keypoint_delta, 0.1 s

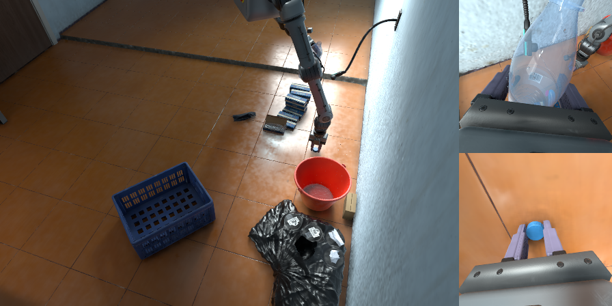R 443 1384 1264, 0 100 0, 91 0 -41, 30. L 442 999 1618, 59 58 -56, -75 13 -65, 79. Base. Camera 1398, -3 74 67, 100 5 0

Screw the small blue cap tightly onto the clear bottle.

R500500500528500488473500513 L500500500503499504497500498 B500500500
